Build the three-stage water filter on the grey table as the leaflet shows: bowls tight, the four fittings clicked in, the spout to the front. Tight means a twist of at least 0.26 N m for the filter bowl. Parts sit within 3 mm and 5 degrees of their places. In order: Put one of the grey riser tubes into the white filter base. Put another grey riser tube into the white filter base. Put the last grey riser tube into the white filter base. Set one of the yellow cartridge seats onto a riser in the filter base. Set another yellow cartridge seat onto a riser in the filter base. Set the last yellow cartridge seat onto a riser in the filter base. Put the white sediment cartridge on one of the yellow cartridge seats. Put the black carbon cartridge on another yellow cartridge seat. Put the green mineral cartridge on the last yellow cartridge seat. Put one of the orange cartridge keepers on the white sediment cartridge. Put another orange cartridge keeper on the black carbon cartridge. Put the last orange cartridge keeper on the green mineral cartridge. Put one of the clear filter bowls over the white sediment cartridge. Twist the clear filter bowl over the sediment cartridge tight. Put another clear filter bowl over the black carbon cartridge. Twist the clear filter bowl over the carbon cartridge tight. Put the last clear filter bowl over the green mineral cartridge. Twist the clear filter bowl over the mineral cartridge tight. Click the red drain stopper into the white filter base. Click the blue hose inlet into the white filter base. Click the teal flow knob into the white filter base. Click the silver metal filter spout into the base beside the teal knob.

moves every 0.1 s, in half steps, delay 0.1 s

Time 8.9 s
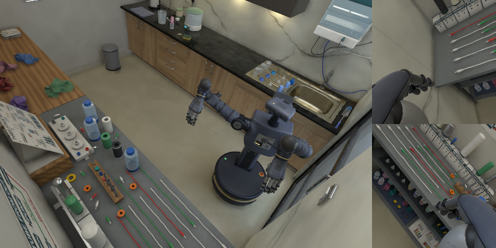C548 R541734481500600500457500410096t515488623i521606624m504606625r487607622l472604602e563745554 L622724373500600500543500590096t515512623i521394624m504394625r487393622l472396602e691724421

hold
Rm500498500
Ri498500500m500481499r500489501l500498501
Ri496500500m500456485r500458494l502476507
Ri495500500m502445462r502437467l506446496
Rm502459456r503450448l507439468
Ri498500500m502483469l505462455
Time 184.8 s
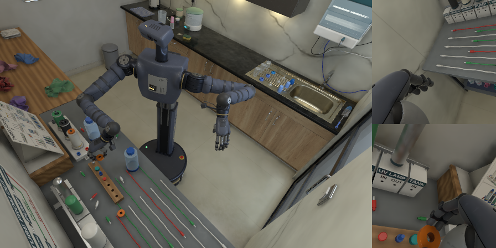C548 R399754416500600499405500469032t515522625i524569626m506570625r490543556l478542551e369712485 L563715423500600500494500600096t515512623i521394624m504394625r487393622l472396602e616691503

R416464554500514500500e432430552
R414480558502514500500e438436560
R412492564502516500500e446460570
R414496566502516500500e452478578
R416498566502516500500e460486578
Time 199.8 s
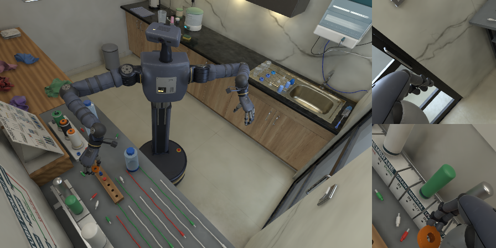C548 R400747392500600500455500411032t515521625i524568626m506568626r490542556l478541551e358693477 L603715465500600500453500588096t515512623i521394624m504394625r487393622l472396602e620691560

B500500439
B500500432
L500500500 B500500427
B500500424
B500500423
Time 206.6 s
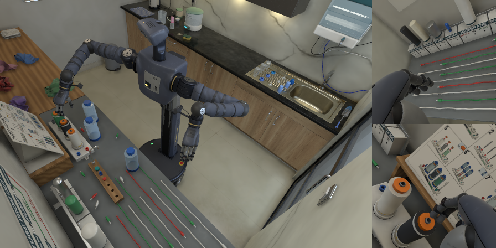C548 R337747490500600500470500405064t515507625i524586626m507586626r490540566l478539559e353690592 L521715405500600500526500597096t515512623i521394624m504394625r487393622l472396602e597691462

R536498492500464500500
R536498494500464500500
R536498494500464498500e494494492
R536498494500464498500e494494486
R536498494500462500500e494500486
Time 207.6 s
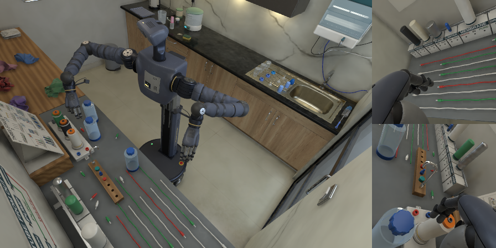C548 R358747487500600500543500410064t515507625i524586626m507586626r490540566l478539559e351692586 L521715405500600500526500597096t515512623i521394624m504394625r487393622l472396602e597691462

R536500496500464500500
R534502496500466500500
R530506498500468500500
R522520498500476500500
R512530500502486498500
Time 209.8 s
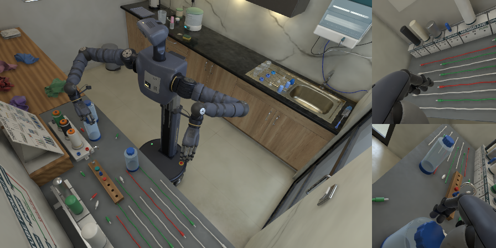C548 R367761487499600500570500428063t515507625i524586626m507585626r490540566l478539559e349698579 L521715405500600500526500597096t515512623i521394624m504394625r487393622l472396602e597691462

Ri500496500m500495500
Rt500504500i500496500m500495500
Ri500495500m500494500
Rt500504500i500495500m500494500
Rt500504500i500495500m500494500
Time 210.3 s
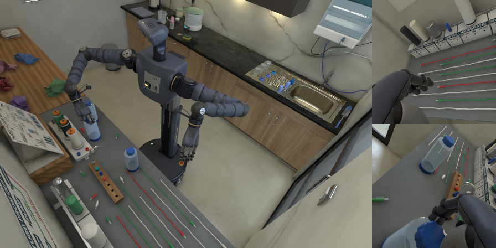C548 R367761487500600500570500428048t515514625i524578626m507576626r490540566l478539559e349698579 L521715405500600500526500597096t515512623i521394624m504394625r487393622l472396602e597691462

Rt500504500i500494500m500499500
Rt500504500i500494500
Rt499500500i500494500
Rt500504499i500497499m500496499
Rt501513498i499494499m499492498r500500498l501500498
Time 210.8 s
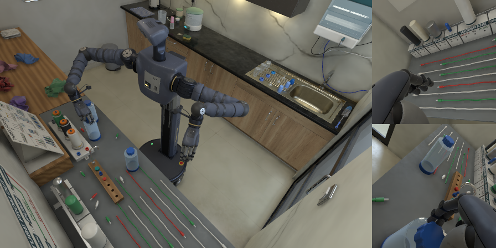C548 R367761487500600500570500428043t515515625i524573626m507574625r490540566l478539559e349698579 L521715405500600500526500597096t515512623i521394624m504394625r487393622l472396602e597691462

Rt502523496i499491498m499489497r500500497
Rt502524495i499489498m499489497l501500497
R500496500t502524494i499487497m500487496r500500497
R500480500r500500497l501500498
R498458500t501523495r500500497l500500498
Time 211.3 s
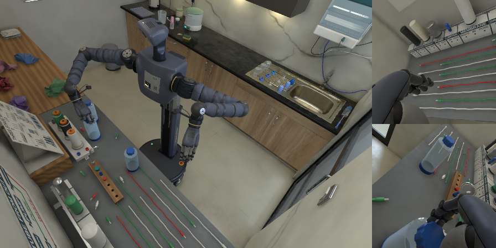C548 R366758487500600500570500429040t516518624i524572625m506573625r490540562l479539555e349697579 L521715405500600500526500597096t515512623i521394624m504394625r487393622l472396602e597691462

R496430496500498500500i498487497r500500497l500500498
R494408490e496476496
R490400484r500501497l500501498e494476486
R486402480500498500500e492478476
R484402478e490476466
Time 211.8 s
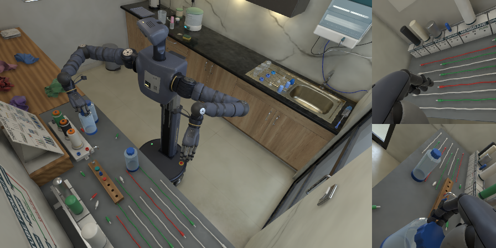C548 R364736484499600499571500430040t515517624i524572625m506573625r490541558l479540553e348692577 L521715405500600500526500597096t515512623i521394624m504394625r487393622l472396602e597691463

R482402476500498500500t502524494r500501498l500501498
R480404474500498500500
R476408468502496500500
R468424454502496500500r499502499l500501500
R458442442500494500500
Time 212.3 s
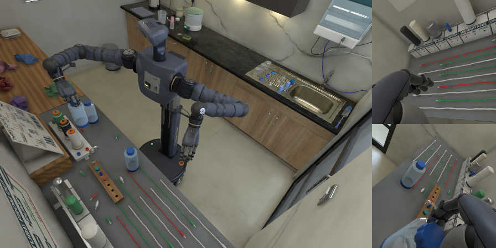C548 R356709473500600500573500432040t515517624i524572625m506573625r490543556l478542551e346686563 L521715405500600500526500597096t515512623i521394624m504394625r487393622l472396602e597691462

R454464436500494500500
R458484440500494500500
R468506456
R478518472e504496474
R490514488e502498492
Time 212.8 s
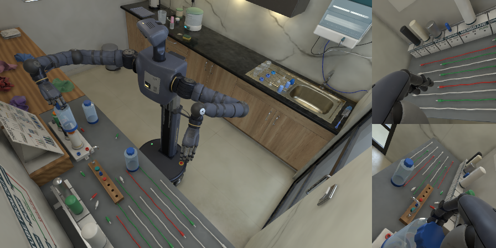C548 R347708461500600500576500435040t515518624i524572625m506573625r490543556l478542551e347684546 L521715404500600500526500597096t515512623i521394624m504394625r487393622l472396602e597691462

hold
R500500502500498502500
hold
hold
R502506498
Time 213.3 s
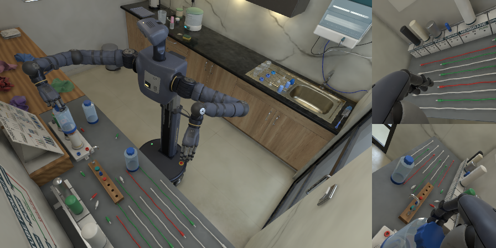C548 R347709460499600500576500435040t515517624i524572625m506573625r490543556l478542551e347684545 L521715405500600500526500597096t515512623i521394624m504394625r487393622l472396602e597691462

R504512498
R504516500
R502516500
R500516500
R500518500
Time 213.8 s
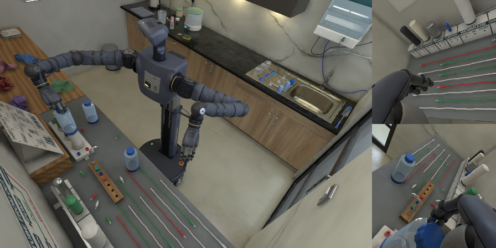C548 R348713460499600500576500435040t515517624i524572625m506573625r490543556l478542551e347686546 L521715405500600500526500597096t515512623i521394624m504394625r487393622l472396602e597691462

R500522500500494500500
R500526500498488500500
R502528500498480500500
R502530502500472500500
R502532500502468500500
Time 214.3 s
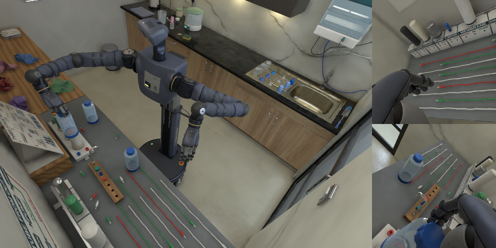C548 R348721460499600499585500447040t515517624i524572625m506573625r490543556l478542551e347689543 L521715405500600500526500597096t515512623i521394624m504394625r487393622l472396602e597691462

R502532500500468500500
R502532500500468500500
R500532502500468500500t503524495
R500532502500468500500e508504472
R500532502502470500500e508502468
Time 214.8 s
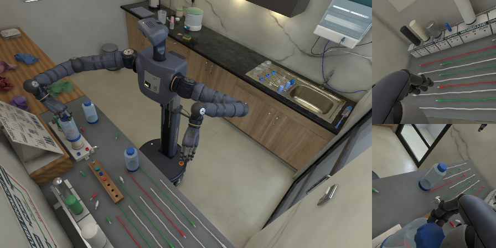C548 R348731460500600499597500476040t516517624i524572625m506573625r490543556l478542551e349692535 L521715405500600500526500597096t515512623i521394624m504394625r487393622l472396602e597691462

R502532500502470500500e510504468
R502532500500468500500
R502532500500468500500
R500532500500470500500
R500528500500472502500
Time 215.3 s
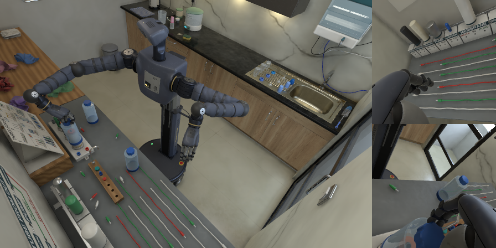C548 R348740460501600500600499505040t516517624i524572625m506573625r490543556l478542551e352695526 L521715405500600500526500597096t515512623i521394624m504394625r487393622l472396602e597691462

R502524502500478502500
R500524502500488500500
R500524502
R500522500
R500518500
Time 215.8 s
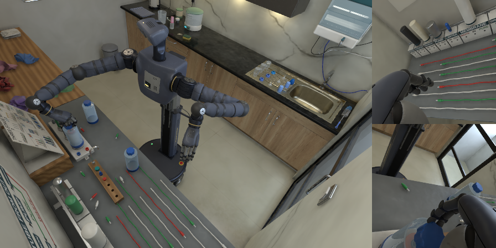C548 R348747460500600500599500516040t516517624i524572625m506573625r490543556l478542551e354697524 L521715405500600500526500597096t515512623i521394624m504394625r487393622l472396602e597691462

R500516500
R500514500
R502508500
Rt500525495m500489497
hold
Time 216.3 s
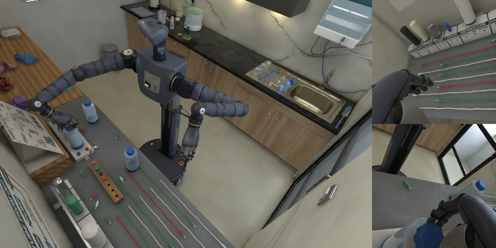C548 R348750461500600500599500516040t517516625i524571625m506571625r490543556l478542551e354699524 L521715405500600500526500597096t515512623i521394624m504394625r487393622l472396602e597691462

hold
R500500498500510500500t500532491i498485496m500487495
R498500500500526500500t500534490m499486495
R498502500500546500500i497484496
R498502498500566500500t502533491m499484495e478506568
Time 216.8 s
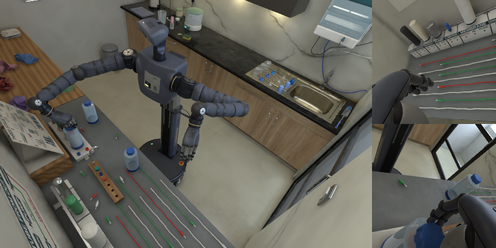C548 R347750461499600500600501490039t515518624i524571625m506572625r490543556l478542551e352700529 L521715405500600500526500597096t515512623i521394624m504394625r487393622l472396602e597691462

R498502498500586500500
R498502498500602500500
R498502500498608500500e482496608
R498502500498606500500
R498502500498596498500
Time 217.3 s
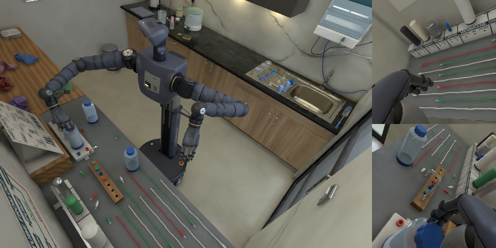C548 R348750460500600500550501414039t514518624i524571625m506572625r490543556l478542551e347700555 L521715405500600500526500597096t515512623i521394624m504394625r487393622l472396602e597691462

R498502500498586500500
R498502500500580500500
R498502502500578500500
R498502502500578500500t505532491
R500502502500580498500
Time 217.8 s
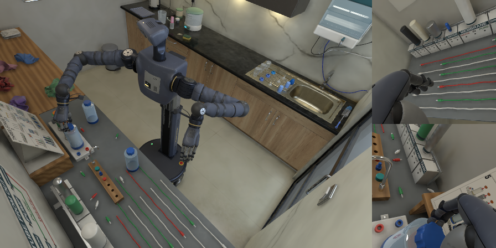C548 R347750460500600500485500401039t514518624i524571625m506573625r490543556l478542551e347697564 L521715405500600500526500597096t515512623i521394624m504394625r487393622l472396602e597691462

R500502502500584500500
R500502502500588500500
R500502502502596500500
R500502502502604500500e504516422
R502502502502606500500
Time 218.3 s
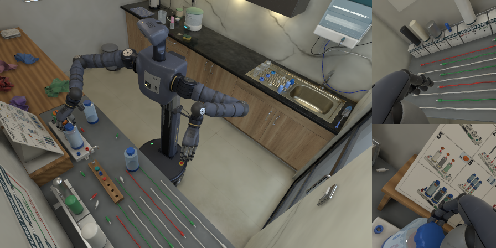C548 R347750460500600499414499448039t515518624i524572626m506572625r490543556l478542551e347701552 L521715405500600500526500597096t515512623i521394624m504394625r487393622l472396602e597691462

R502502502502604500500
R502502502502590500500
R504502502502570498500e518510436
R504502502502540498500
hold
